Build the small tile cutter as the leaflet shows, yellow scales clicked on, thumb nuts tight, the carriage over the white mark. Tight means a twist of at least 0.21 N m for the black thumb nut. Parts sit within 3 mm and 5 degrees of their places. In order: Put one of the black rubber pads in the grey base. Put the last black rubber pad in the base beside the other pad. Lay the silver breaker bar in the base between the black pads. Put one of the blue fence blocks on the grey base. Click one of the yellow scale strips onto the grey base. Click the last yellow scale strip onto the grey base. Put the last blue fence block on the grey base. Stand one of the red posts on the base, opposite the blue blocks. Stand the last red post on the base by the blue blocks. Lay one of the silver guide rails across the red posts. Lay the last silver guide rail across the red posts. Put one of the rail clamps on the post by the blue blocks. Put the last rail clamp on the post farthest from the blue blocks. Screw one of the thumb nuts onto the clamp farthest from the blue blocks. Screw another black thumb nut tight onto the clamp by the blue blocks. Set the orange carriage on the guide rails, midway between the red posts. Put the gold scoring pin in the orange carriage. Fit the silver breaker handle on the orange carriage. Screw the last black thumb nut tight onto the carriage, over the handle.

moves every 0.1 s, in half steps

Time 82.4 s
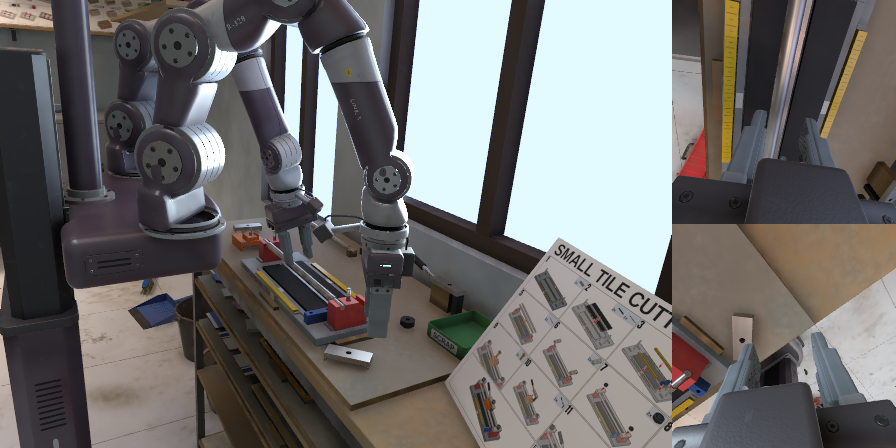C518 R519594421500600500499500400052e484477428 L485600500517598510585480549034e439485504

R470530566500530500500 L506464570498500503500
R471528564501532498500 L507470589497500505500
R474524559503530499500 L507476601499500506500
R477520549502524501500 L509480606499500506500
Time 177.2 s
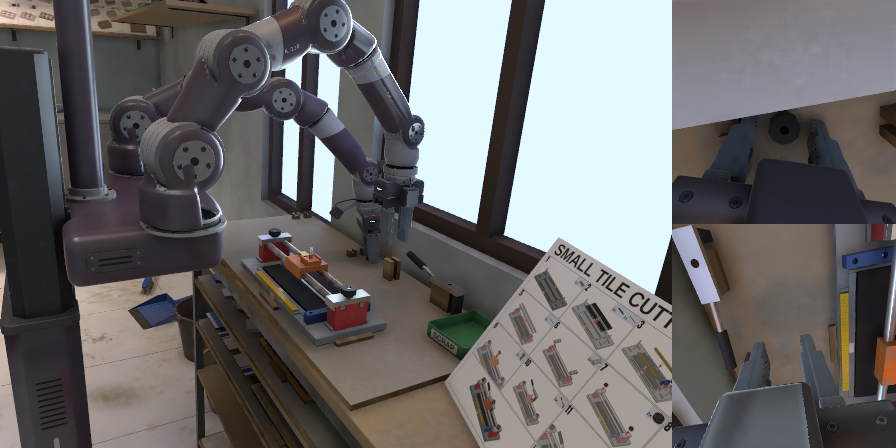C518 R538587498501600502413502451032e490485469 L529620555514599502516500401051e468520539

R608514492
R598514494
R585514496
R565514495
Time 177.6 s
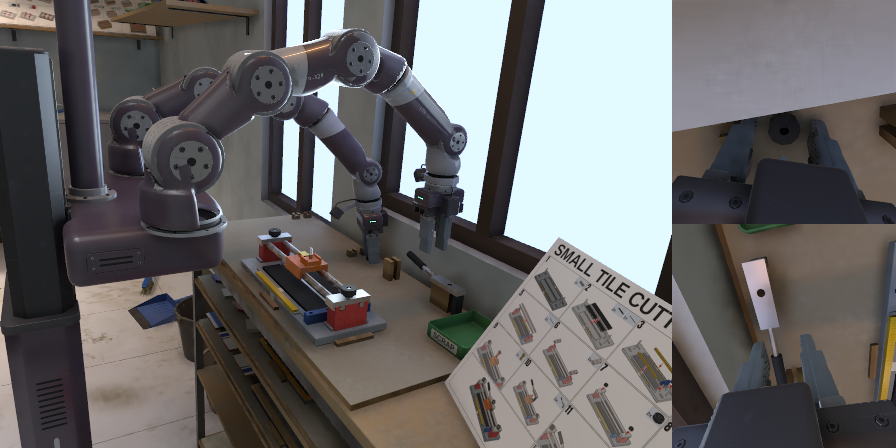C518 R558590498502600502413502451032e503497469 L529620555514599502516500401051e468520539

R541510496
R520506497
hold
hold
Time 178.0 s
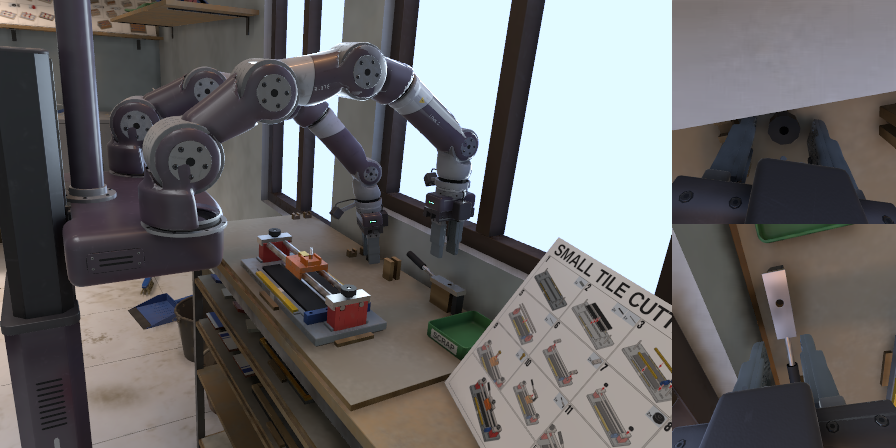C518 R562591497502600502413503451032e506502469 L529620555513599502516500401051e468520539

R497498501
hold
hold
R499526502501500498516
R499556502
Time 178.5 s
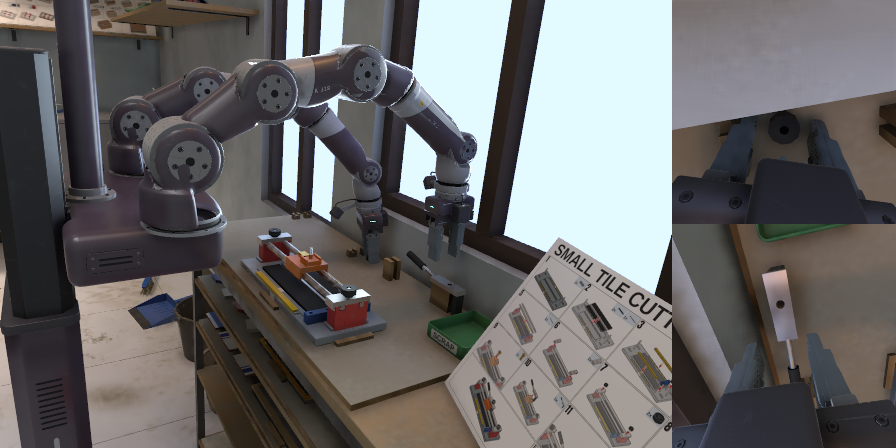C518 R562595497503600502413504451048e506503469 L529620555514599502516500401051e468520539

R497582501
R497592501
R497588501
R496570500
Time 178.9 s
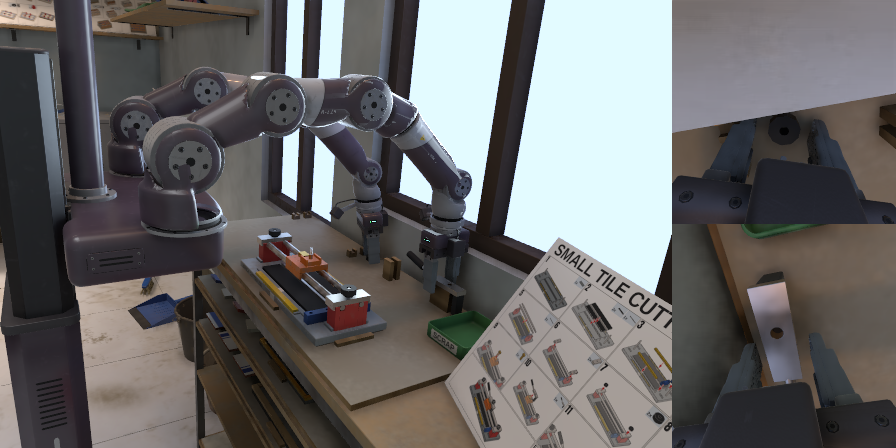C518 R563613498503600502413503451048e510514471 L529620555513599502516500401051e468520539

hold
R497498501
R497470501
R498458499
